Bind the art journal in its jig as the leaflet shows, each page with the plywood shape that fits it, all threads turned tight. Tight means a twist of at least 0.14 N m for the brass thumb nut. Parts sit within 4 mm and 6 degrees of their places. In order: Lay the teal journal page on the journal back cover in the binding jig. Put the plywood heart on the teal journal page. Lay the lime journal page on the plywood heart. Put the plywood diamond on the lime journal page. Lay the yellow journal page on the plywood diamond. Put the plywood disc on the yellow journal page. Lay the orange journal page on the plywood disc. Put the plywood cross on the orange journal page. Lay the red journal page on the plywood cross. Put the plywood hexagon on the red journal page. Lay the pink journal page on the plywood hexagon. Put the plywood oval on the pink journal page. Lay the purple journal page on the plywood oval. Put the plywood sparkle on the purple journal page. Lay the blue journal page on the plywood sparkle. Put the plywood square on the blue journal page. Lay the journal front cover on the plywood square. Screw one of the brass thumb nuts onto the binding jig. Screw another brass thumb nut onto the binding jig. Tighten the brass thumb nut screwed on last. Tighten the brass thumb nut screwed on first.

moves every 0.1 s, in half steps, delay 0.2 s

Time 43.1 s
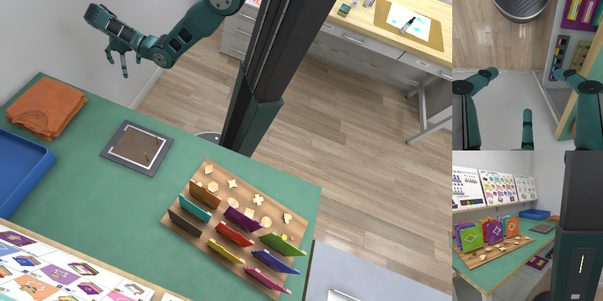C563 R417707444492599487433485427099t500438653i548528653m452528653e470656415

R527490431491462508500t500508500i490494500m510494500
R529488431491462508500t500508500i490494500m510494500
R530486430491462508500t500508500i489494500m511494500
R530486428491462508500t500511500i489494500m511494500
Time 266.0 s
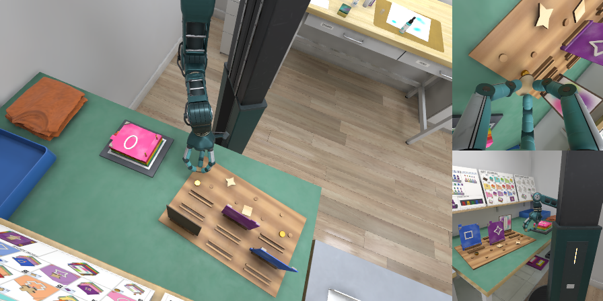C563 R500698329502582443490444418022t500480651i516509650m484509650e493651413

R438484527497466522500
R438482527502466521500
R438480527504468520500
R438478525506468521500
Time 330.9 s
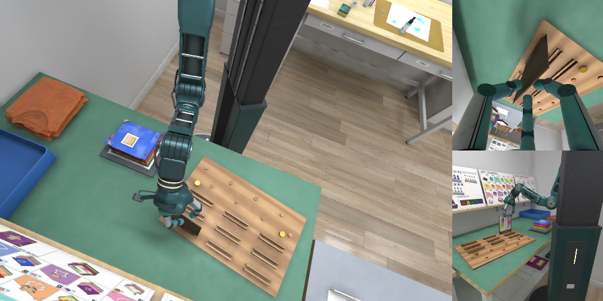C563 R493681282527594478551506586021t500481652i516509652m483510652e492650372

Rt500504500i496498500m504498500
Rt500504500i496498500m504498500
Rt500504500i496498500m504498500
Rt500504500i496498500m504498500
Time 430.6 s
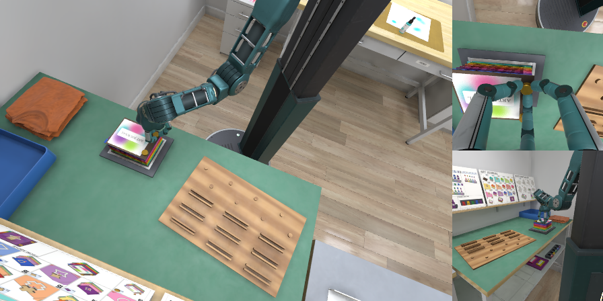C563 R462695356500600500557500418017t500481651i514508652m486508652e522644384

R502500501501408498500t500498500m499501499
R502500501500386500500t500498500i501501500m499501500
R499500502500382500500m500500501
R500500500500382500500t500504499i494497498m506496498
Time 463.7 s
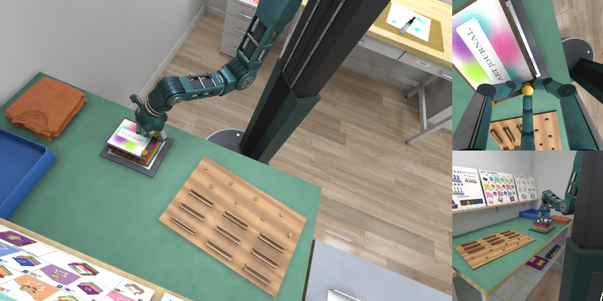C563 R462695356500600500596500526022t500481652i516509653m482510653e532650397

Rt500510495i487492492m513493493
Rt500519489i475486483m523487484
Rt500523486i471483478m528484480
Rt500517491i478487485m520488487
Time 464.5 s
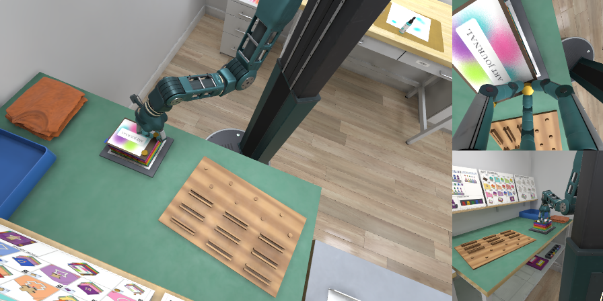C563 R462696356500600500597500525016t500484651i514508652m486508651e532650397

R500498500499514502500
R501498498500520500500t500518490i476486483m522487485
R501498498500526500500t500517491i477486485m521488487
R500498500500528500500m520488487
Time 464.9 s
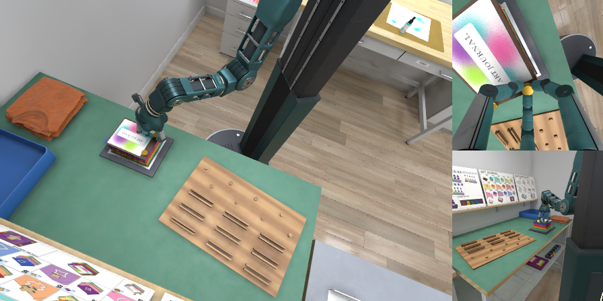C563 R462696356500600500599500515016t500484651i514508652m486508651e532650396

R500498500500528500500t500518490i476486484m522488486
R501498498500526500500t500521488i473484481m525486483
R501498498500518500500t500523486i471483478m527484480
R500500500500510500500t500524485i470482476m528484478
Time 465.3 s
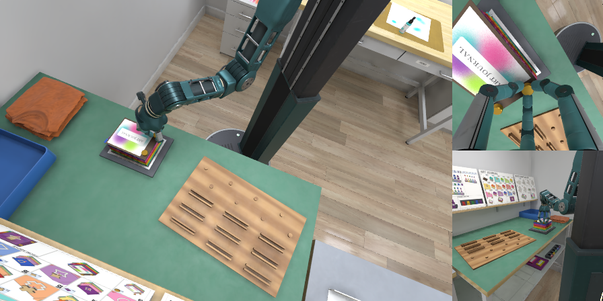C563 R462695356500600500600500496015t500484651i514508652m487508651e531649395

Ri470482476
Ri470482476
hold
hold
hold
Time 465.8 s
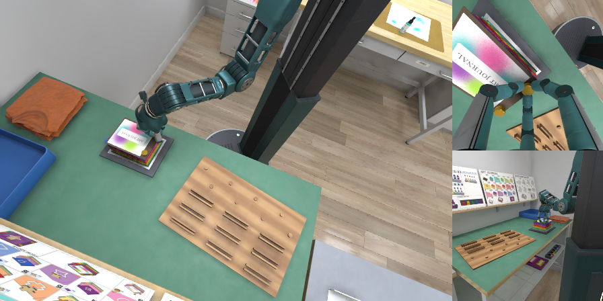C563 R462696356500600500600500492015t500484651i514508651m487508651e531649394

R501498498500512500500
R501498498500524500500
R501498498500522500500
R500498500500512500500t500522487i472483479m525485482
Rt500524485i470481476m528484479
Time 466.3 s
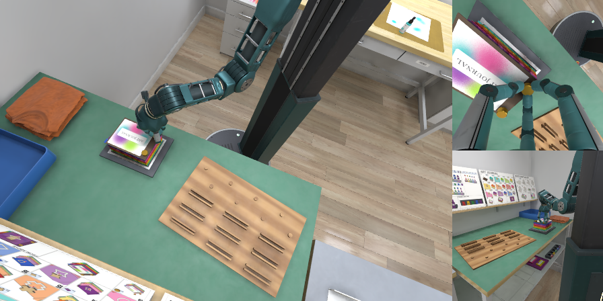C563 R462696356500600500598500481015t500484651i514508651m487508651e530649393

Ri470481476
Ri470481476
Ri470481476
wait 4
R501496498
hold
hold
Ri470481475
Ri470481475
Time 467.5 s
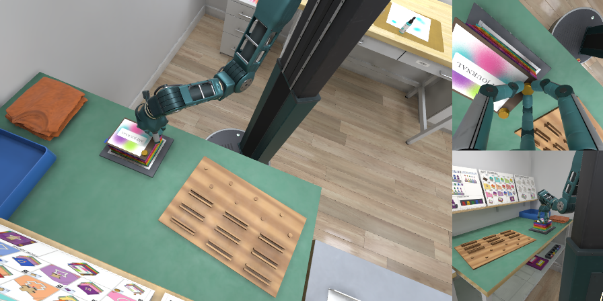C563 R462695356500600501598500479015t500484651i514508651m487508651e530649393

R502498501498504499500i470481476
R502498501498520499500i470481476
R502498501500536500500i470481476
R500498500502542501500t500522487i472482479m525485482
R500498500500538500500t500520489i475484482m522487485
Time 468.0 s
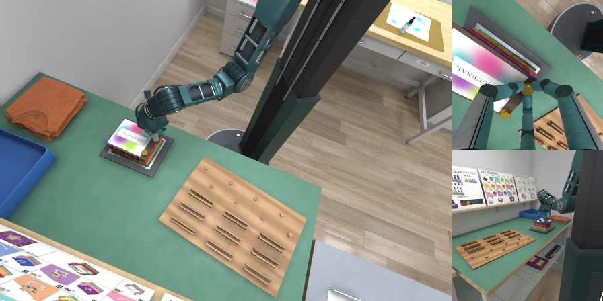C563 R462695356500600500594500467015t500484651i514508651m487508651e529648392

R500496500500526500500t500517491i478485485m519489488
R501498498500514500500t500519489i475484482m522487485
Rt500522487i473482479m525485482
Rt500524485i470481475m528484479
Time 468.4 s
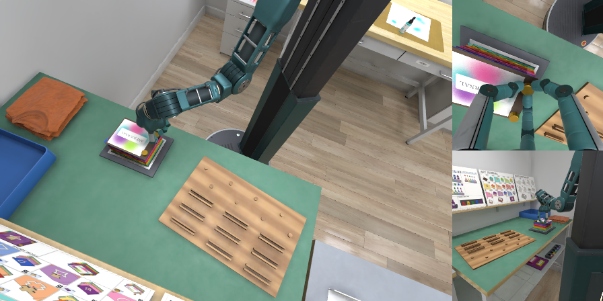C563 R462695356500600500586500449015t500484651i514508651m486508651e527647389

Ri470481475
Ri470481476
Ri470481476
Ri470481476
Ri470481476
Ri470481475
R500498500500504500500i470481475
R500498500500520500500i470481476
R500498500500536500500i470481476
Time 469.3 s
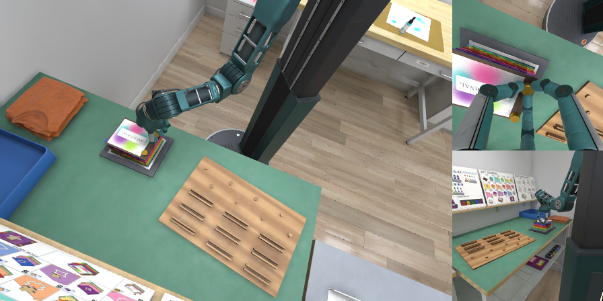C563 R462695356500600500586500449015t500484651i513508651m486508651e527647389

R501498498500542500500i470481476
R500498500500538500500i470481476
R502498501500526500500i470481476
R502498501500514500500i470481476
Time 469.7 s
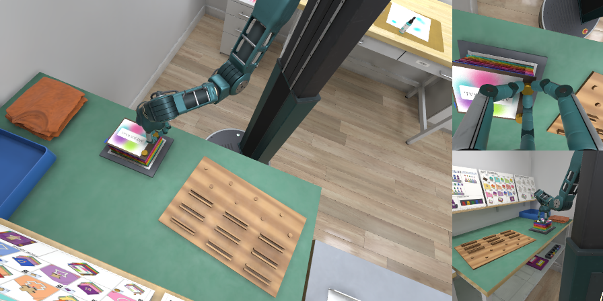C563 R462695356500600500572500430015t500484651i514508651m486508651e524645386

Ri470481476
Ri470481476
R501498498500502500500i470481476
Ri470481476
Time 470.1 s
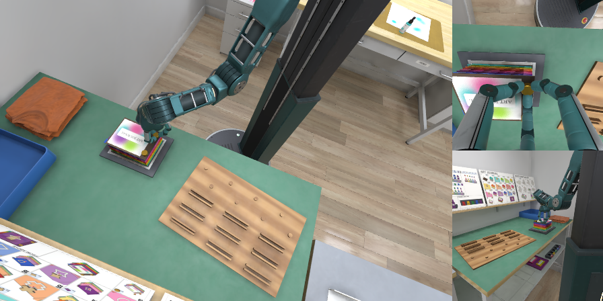C563 R462695356500600500565500424015t500484651i513508651m486508651e523645386

Ri470481476
Ri470481476
Ri470481476
Ri470481476
R500498500500502500500i470481476m528484480
R500498500500512500500i470481476
R500498500500522500500i470481476
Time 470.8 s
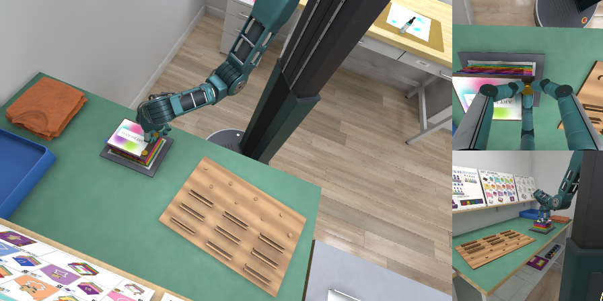C563 R462695356500600500565500424015t500484651i513508651m486508651e523645386

R500498500500526500500i470481476
R500498500500524500500i470481476
R501498498500516500500i470481475
R501498498500508500500i470480475
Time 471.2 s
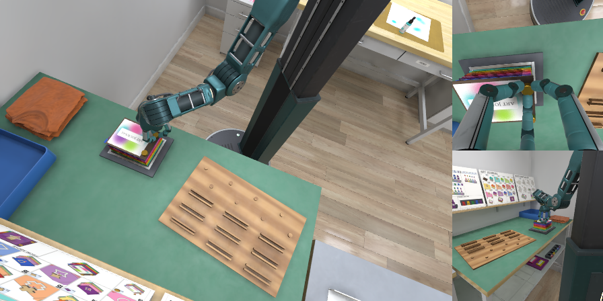C563 R462695356500600500552500415015t500484651i513508651m486508651e521644384

Ri470480476
Ri471480476
Ri471480476
Ri471480476
Ri471480476
Ri471480476
Ri471480476
Ri471480476
Rt500519489i477484483m522487486
Rt500507497i491494495m508495496
R500498500500500500500t500499500i501500500m499500500
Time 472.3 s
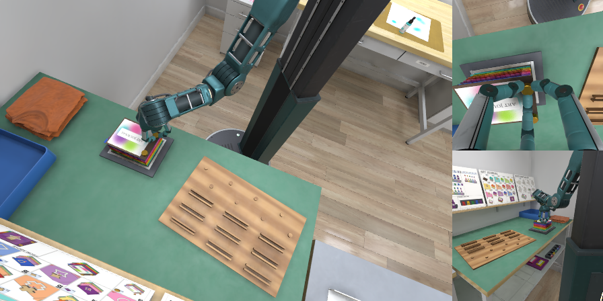C563 R462695356500600500550500413016t500484651i514508651m486508651e521643384

R500498500500496500500t500499500
R500498500500488500500t500499500i501501500m499501500
R502500501500450500500t500499499i501501499m498501499
R502500501500410500500t500498499i501501499m498501500
R502500501500388500500
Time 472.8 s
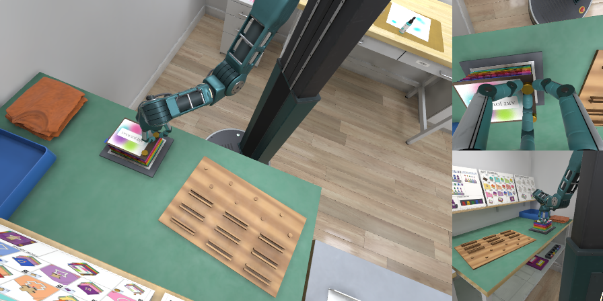C563 R462695356500600500562500422021t500481652i516509652m484509651e523644385

R502500501500384500500
R501500502499382502500i502501500m498501500
R499500502499390502500t500499501i502501501
R498500501499426502500m498501501
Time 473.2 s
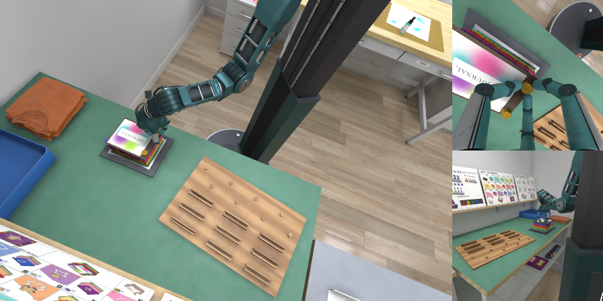C563 R462695356501600500600499492024t500479651i517510651m483510651e531649394

R498500499499466502500t500498501i501501501m498501501
R500500500498490499500
Ri501501500
hold
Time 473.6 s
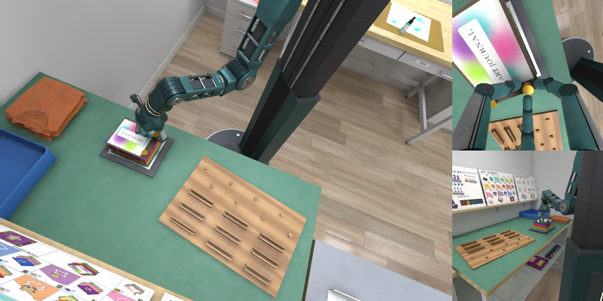C563 R462695356500600500596500526028t500478652i519511652m481511652e533650397

R500500500500500500500
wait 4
R500502500
hold
hold
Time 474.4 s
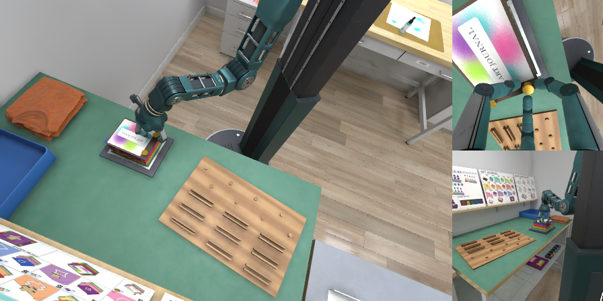C563 R462695356500600500596500526029t500477652i520512652m480511652e532650397

hold
R501502502
Rt500502500i498499500m502499500
Rt500504500i496498500m504498500
hold
Rt500504500i496498500m504498500
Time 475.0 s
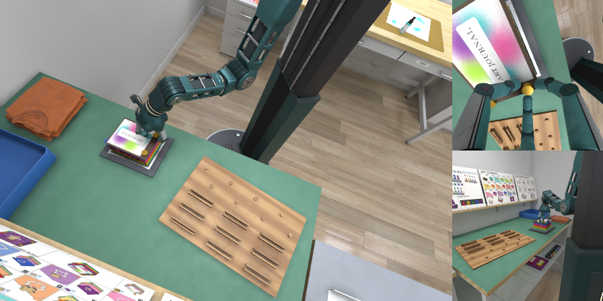C563 R462696356500600500596500526027t500478652i519511652m481511652e533650397

Rt500504500i496498500m504498500
Rt500499500i496498500
Rt500508496i489493494m512493494
R500502500500502500500t500519490i477487485m523487484
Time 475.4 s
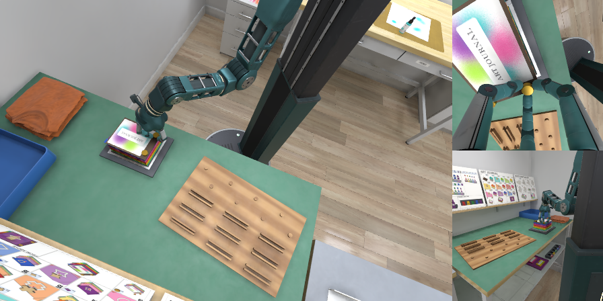C563 R462695356500600500596500526020t500481653i516509653m485509653e533650397

Rt500525485i471483477m530483476
Rt500525485
R498500499500502500500t500525485i471483477m529483477
R500498500500506500500
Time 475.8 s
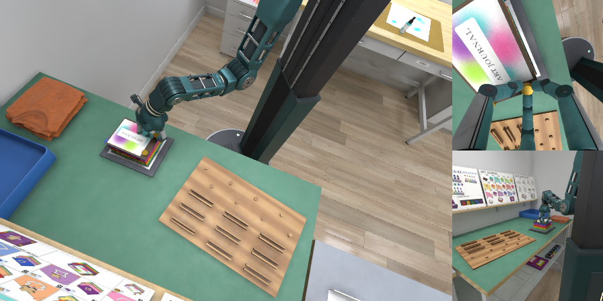C563 R462696356500600500597500526015t500483651i514508651m487507651e533650397

R500498500500508500500m529483477
R498500499500512500500
R498498499500516500500
R500498500500512500500
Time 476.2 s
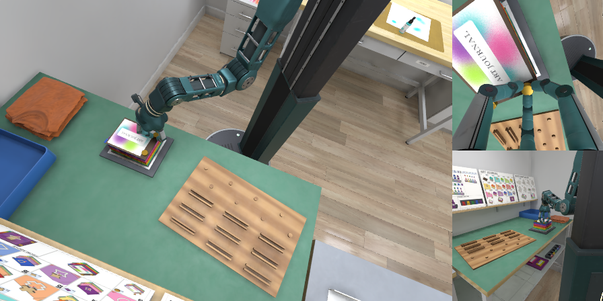C563 R462696356500600500598500520015t500484651i514508651m487508651e533650397

R500500500500506500500
hold
hold
hold
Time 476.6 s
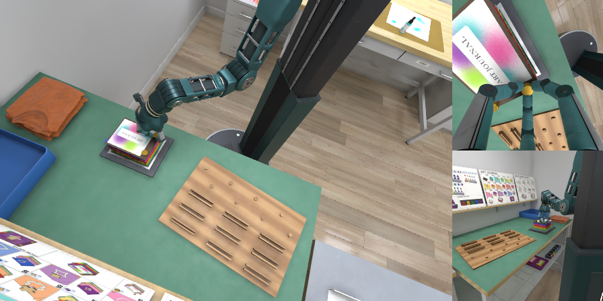C563 R462696356500600500599500514015t500484651i514508651m487508651e532650396

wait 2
R500498500500514500500
R500498500500524500500
R500498500500522500500
R500498500500512500500
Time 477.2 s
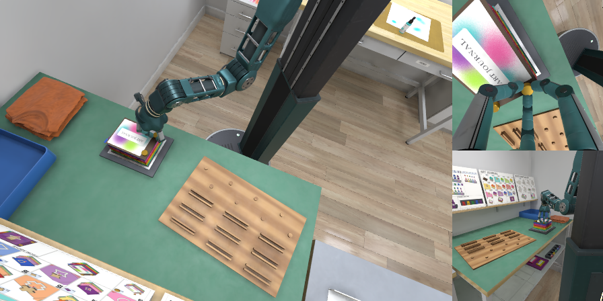C563 R462696356500600500600500506015t500484651i514508651m487508651e532650396

hold
hold
hold
hold
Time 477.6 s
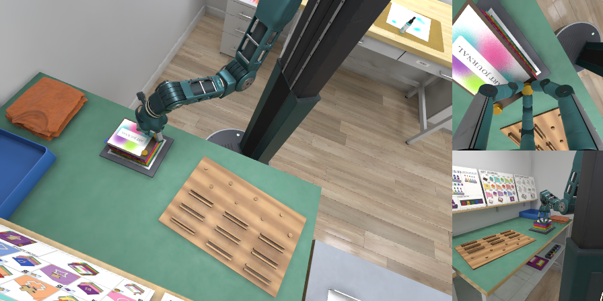C563 R462696356500600500600500501015t500484651i514508651m487508651e532650395

hold
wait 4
R499498502500520500500
R499498502500536500500i471482477m529482477
R500498500500542500500i472482477m529482477
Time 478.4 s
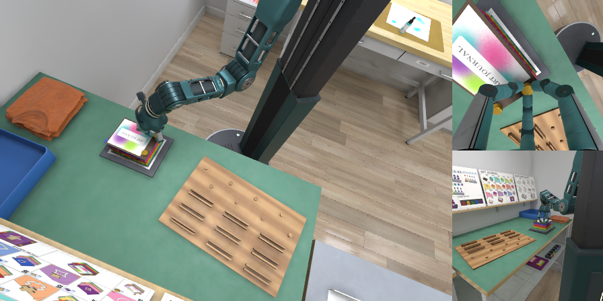C563 R462696356500600500600500496015t500484651i513508651m487508651e532650395

R500498500502540501500i472482477m529482477
R500498500502528501500i472482477m529482477
R500498500500514500500i472482477m529482477
Rt500524486i472482477m529482477
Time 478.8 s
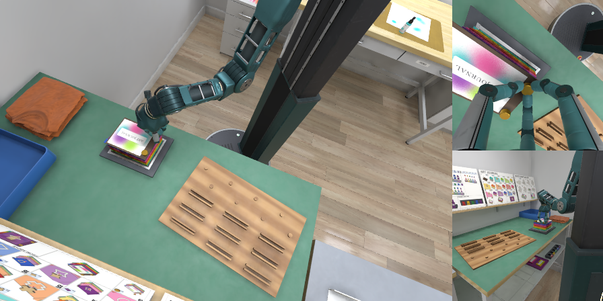C563 R462696356500600500596500471015t500484651i513508651m487508651e530649392

R499498502500502500500i472482477m529482477
Ri472482477m529482477
Ri472482477m529482477
Ri472482477m529482477
Ri472482477m529482477
Ri472482477m529482477
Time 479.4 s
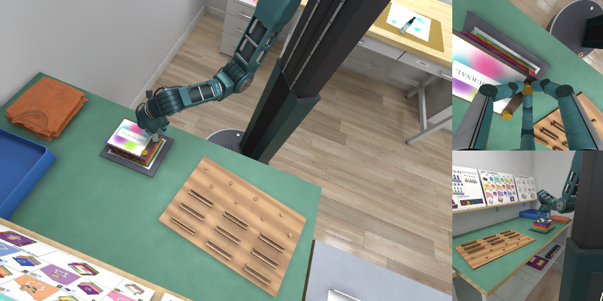C563 R462696356500600500595500469015t500484651i513508651m487508651e529648392

Ri472482477m528482477
Ri472482477m528481477
R500498500500504500500i472482477m528481477
R500498500500514500500i472482477m528481477
R500498500500522500500i472482477m528481477
R500498500500520500500i472482477m528481477
R500498500500512500500i472482477m528481477
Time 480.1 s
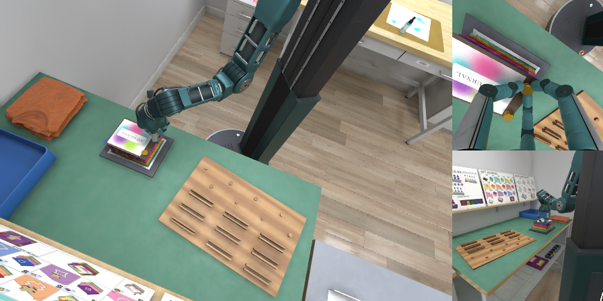C563 R462696356500600500592500461015t500484651i513508651m487508651e529648391

Ri472482477m528481477
Ri472481477m528481477
Ri472481477m528481477
Ri472481477m528481477
Ri472481477m528481477
Ri472481477m528481477
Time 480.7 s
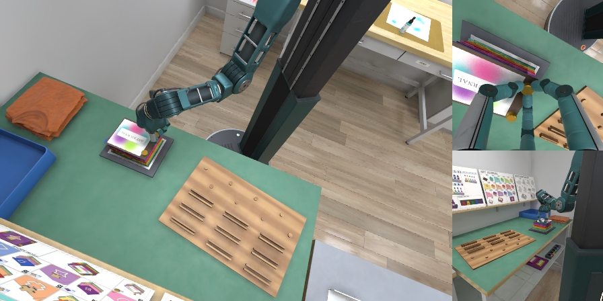C563 R462696356500600500590500457015t500484651i514508651m487508651e528648390

Ri472481477m528481477
Ri472481477m528481477
R499498502500504500500i472481477m528481477
R499498502500520500500i472481477m528481477
R500498500500536500500i472481477m528481477
R500498500500542500500i472481477m528481477
R500498500500540500500i472481477m528481477
R499498502500528500500i472481477m528481477
